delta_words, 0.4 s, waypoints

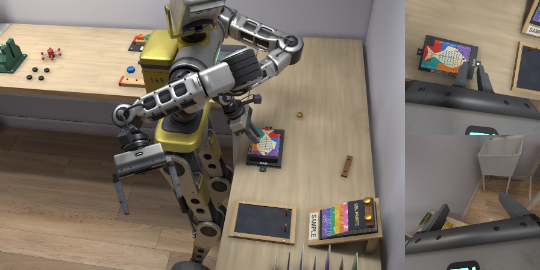R -167 815 640, 28 46 -84, -95 2 -30, 110. L 108 1121 1136, 52 85 -10, -20 1 -98, 21. Base. Camera 1250, -5 69 72, 100 7 0

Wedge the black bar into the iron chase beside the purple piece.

done
